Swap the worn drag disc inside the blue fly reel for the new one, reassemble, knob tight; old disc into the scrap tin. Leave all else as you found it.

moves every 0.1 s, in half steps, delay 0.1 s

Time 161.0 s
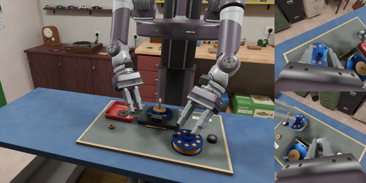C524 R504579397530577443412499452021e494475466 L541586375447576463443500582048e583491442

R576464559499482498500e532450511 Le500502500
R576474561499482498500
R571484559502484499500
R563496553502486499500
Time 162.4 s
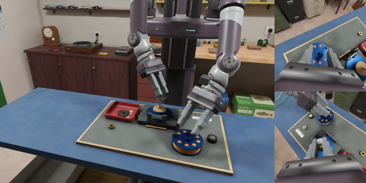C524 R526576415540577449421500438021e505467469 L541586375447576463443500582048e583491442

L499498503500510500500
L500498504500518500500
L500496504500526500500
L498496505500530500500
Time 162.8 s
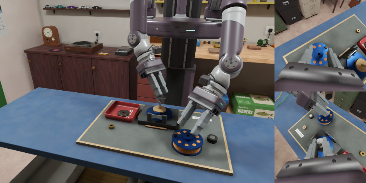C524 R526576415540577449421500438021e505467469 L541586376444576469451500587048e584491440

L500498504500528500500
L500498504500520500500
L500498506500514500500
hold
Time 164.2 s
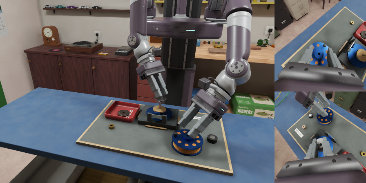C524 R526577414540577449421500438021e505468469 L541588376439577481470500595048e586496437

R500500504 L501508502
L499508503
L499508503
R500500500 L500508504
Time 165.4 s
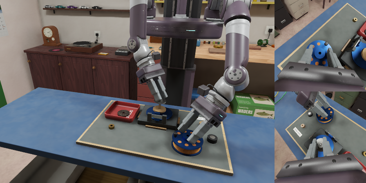C524 R526581415540577449421500438021e504471468 L541593376439577480469500595048e586501437

R501508502
R499508503
R500508504
R499508503
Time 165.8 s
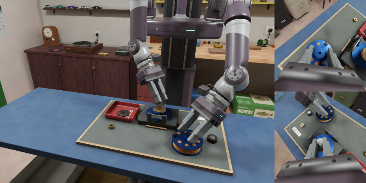C524 R526583415540577450421500438021e504474468 L541593376439577481469500595048e586501437

R501508502
R501508502
R501510502
R499508503
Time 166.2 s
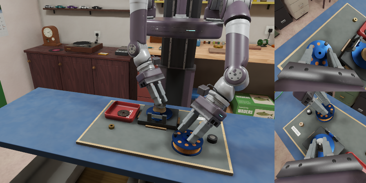C524 R526585415540577450421500438021e504475467 L541593376439577480469500595048e586501437

R499508503
R499508503
R501508502
R501506502
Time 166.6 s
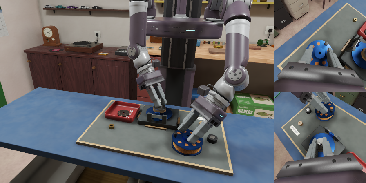C524 R526588414540577450421500438021e504478467 L541593376439577480469500595048e586501437

R501504504
hold
R499498503
hold
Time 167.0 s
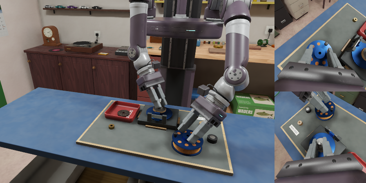C524 R526589415540577449421500438021e504479467 L541593376439577480469500595048e586501437

hold
hold
R501498502500500500511 L499498503500500500480
hold
hold
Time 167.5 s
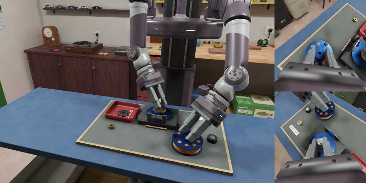C524 R526589414540577450421500438032e504479467 L541593376439577481470500595033e586501437

hold
L501498502498500501495
R499488503 L500484504
R499472503 L500466504
R496450501 L495438515
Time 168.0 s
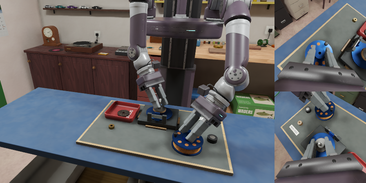C524 R526588414540577450421500438032e504478467 L541593376438576480469500595033e586500437

R492432501500500500505 L488418530
R465442492500506500500 L478410549
R432468478500516500500 L470416567502500499500
R412496469500520500500 L463436582
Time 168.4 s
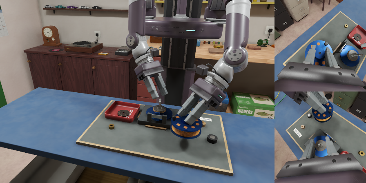C524 R523577414539577449420500440037e502468469 L539578382438576479469501595033e584483440

R407518469500520500500 L455454592
R410530470500522500500 L452470599
R412536471500522500500 L455482602502500499500
R413542473499520503500 L460506594
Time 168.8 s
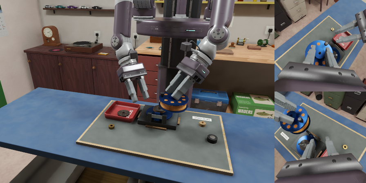C524 R503579407531577444412501452037e493472468 L530567400439576479468501595033e579468452

R415544474499518503500 L466528579500500500500
R424544473499518503500 L480538548
R431546477498516501500 L493538520
R456540485500512500500 L502524506
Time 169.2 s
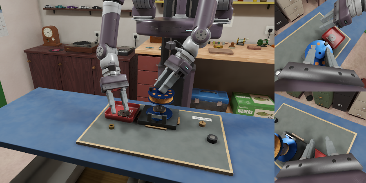C524 R483590400522577440406500465037e482487467 L522573416439577479468501595033e574471461

R483532494 L503508503
R498518501499502503500
R501506504
hold
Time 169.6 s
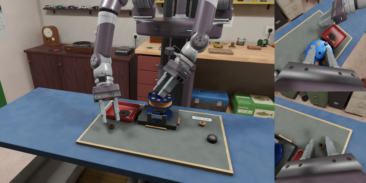C524 R479596398520577439405501469037e481491466 L522576416439577479468500595033e574472461

hold
hold
hold
hold
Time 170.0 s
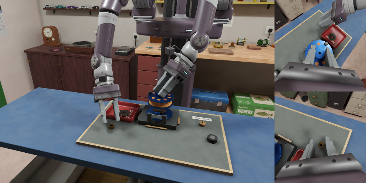C524 R479596398520577439405500469037e481492466 L522575416439577479468500595033e574472461

L503496501
hold
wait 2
R503500503 L503502501
R503504503 L503506501
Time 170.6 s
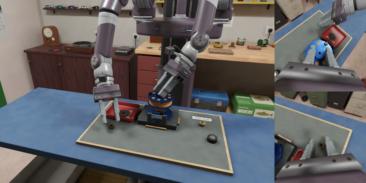C524 R479596398520577439405500469037e481492466 L522575416439577479468500595033e574472460

R501508504 L501506502
R501508502
R501506502 L503500503
R501506502 L503500503
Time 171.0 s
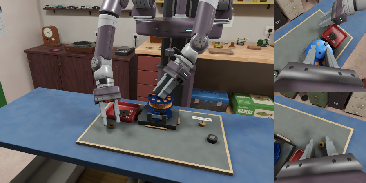C524 R479598398520577439405500469037e481493466 L522577416439577479468501595033e574474460

R501508502 L501500504
R503508501
R503508501 L501500502
R501506502 L502500499
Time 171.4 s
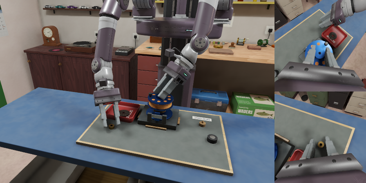C524 R479600398520577439405500469037e481495466 L522577416439577479468500595033e574474460

R501504504 L502502499
L503506501
L503508501
L503508501
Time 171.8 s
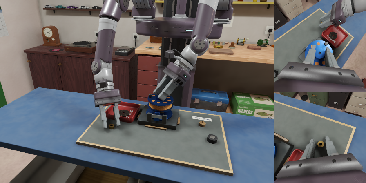C524 R479601399520577439405500469037e481497466 L522579416439577479468500595033e574475460

L501508502
L501506502
L503506501
L503508503
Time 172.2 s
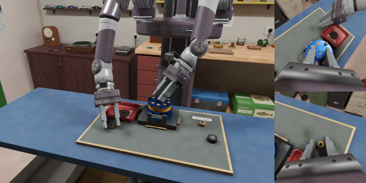C524 R479601399520577439405500469037e481497466 L522580416439576479468500595033e574477460

L503498501
hold
hold
hold
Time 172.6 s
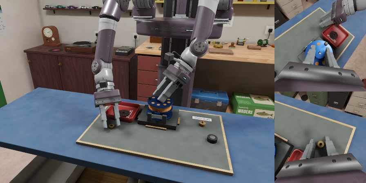C524 R479601399520577439405500469037e481497466 L522580416439577479468500595033e574477459

hold
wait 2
L503496503500498500500
hold
hold
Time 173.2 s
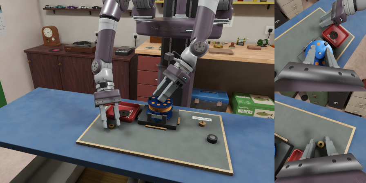C524 R479601399520577439405500469036e481497466 L522580416439577479467500595033e574477460

hold
hold
L503500503
hold
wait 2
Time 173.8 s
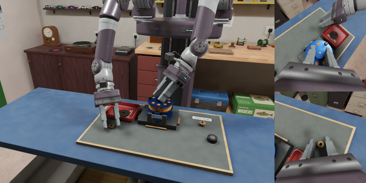C524 R479601399520577439405500469037e481497466 L522580416439576479467500594033e574477460

hold
L501500504
hold
L501500502
hold
L502504499
L503510501
L503512501
L503508503
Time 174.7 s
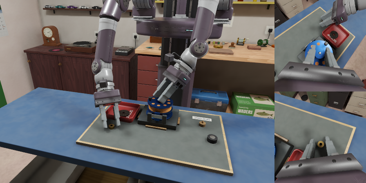C524 R479601399520577439405500469037e481497466 L522582416439577479467500595033e574478459

L503506501
L503508501
L503508503
L503506501
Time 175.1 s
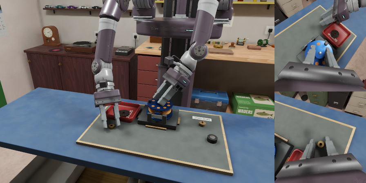C524 R479601399520577439405500469037e481497466 L522584416439577479467500595033e574480459

L503504501
hold
hold
hold
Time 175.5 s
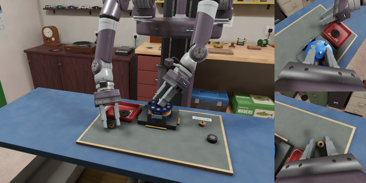C524 R479601399520577439405500469037e481497466 L522585416439576479467500594033e574481459

R503498501500500500479 L503500503502500499512
R503494501 L503496503
R503482501 L501484502500500500500
R505464502 L502468499
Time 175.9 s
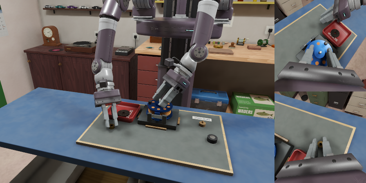C524 R479600398520577439405500469020e481497466 L522585416439577479467499594045e574481459

R518444508500496500500 L511454496501498497500
R538432516500492500500 L523448487505494492500
R564434523500486500500 L541462472509488484500
R586446530500480500500 L559486459513484478500
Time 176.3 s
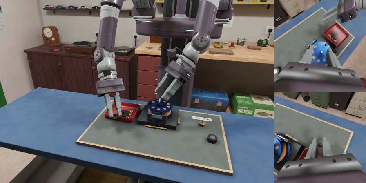C524 R484589400522577440406500466020e483486467 L525576414443580479464499593045e575472459

R596452533500478500500 L567508451516482475500
R598454534502478499500 L568520449515482473500
R599456536501478497500 L569528451514482474500
R597462536499478498500 L569534455514482475500
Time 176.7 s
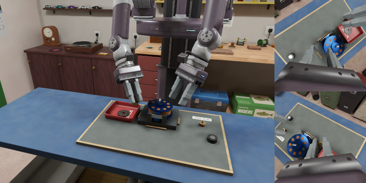C524 R504579407530577444412499452020e492473469 L539578403461591483452496588045e575467448

R594474535499480498500 L565540456516482475500
R587488533502480499500 L565542456515482473500
R564504523502484499500 L567544456514482474500
R537514514 L567544456514482474500
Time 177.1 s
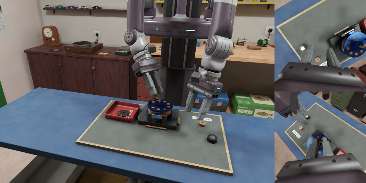C524 R524575414538577449420500440020e504467471 L555588392482598492439496579045e577475436

R516510509499496498500 L562540460514484474500
L553536465512486476500
R499498503 L537528478507490485500
L522522490501494491500
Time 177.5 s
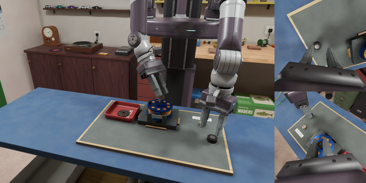C524 R526576414540577450421500438020e505468470 L566595385498600500432498573045e579487433

L510510498
L503502501
L501498502500500500500
hold
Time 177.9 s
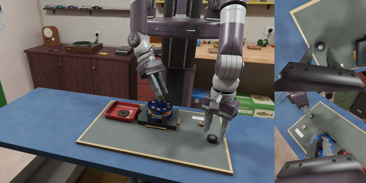C524 R526576414540577450421500438020e505468470 L568597384500600500430500572045e580491433

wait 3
L499498503
R500498504 L497498503
hold
hold
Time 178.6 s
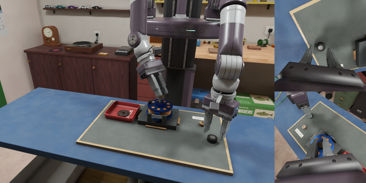C524 R526576415540577450421500438020e505468470 L568597384500600500430500572045e580492433

hold
R499502503 L499500503
R499506503 L499504503
R500508504 L499508503
R501504502 L497508503
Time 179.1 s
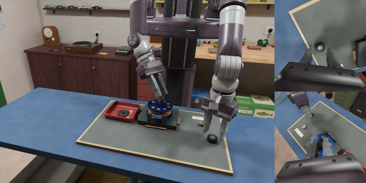C524 R526577415540577450421500438020e505469470 L567598384500600500430500572045e580492433

L497508503
R501500504 L499508503
L501508502500502500500
R499500503 L501508502
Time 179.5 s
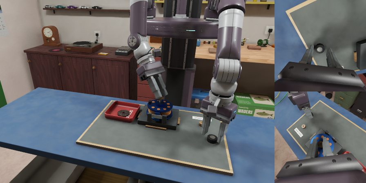C524 R526578415540577450421500438020e505470470 L567600384500600500430500572045e579495433

L501510502
L499510503
R501502502 L499506503
R501506502
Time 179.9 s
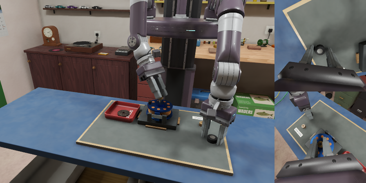C524 R526579415540577450421500438020e505470470 L567603384500600501431500572045e579498433

R501508502
R500510504
R500510504
R499506503
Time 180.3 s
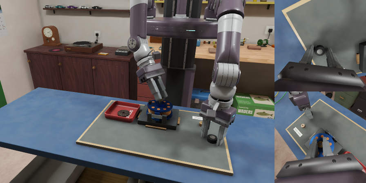C524 R526581415540577450421500438020e505472469 L567603384500600500431500572045e579498433

R501504502
R501504502
R501504504
R500504504
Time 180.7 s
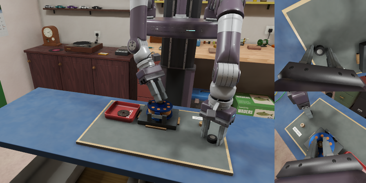C524 R526582415540577450421500438020e505473469 L567603384500600500431500572045e579498433

R499502503
hold
hold
R501498502500500500511 L501498502498500501478
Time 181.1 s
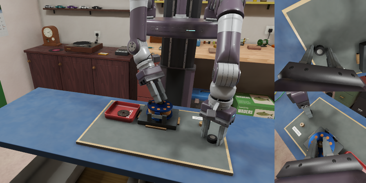C524 R526583415540577450421500438020e504474469 L567603384500600500431500572045e579498433

R501496502 L501496504
R501484502 L500482504
R497470503500500500535 L492464507
R478456510 L471450526500502500500
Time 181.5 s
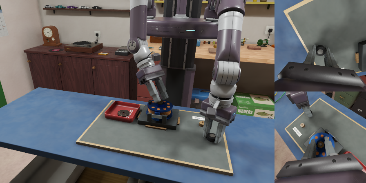C524 R526581415540577450421500438045e504473469 L567601384500600500431500572031e579496433

R455450517 L449444545500506500500
R430458524 L433440555502506499500
R414468526 L426440560502506499500
R407472526 L424442560502508499500
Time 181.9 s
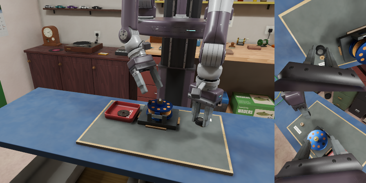C524 R514572418540577450421500438066e498464473 L555589393500600499433500575031e573482436

R408474528 L424444560502508499500
R411474529 L423448563502508499500
R411474529 L421456564501508502500
R414476528 L421472564501508502500
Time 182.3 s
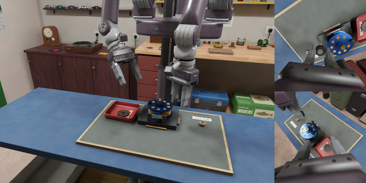C524 R494567424540577450421500438066e485459478 L539578406500600499438501579031e563469444

R424480524500500500500 L427488562503508501500
R446490516 L448504543
R469500509 L471514524500502500500
R489502504 L491512510
